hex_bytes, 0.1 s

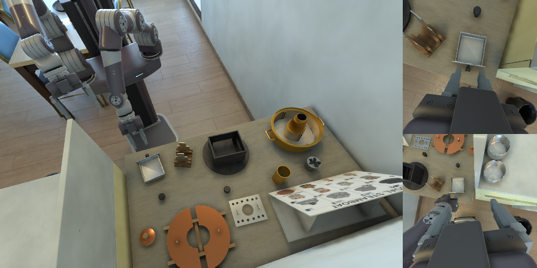R -456 525 474, 29 87 -41, -81 0 -58, 94. L -321 765 474, 23 86 -46, -91 1 -42, 40. Base. Camera 877, -4 83 56, 100 5 0

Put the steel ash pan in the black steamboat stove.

7C17FF85F8008008000007BC801862800800800923800800800
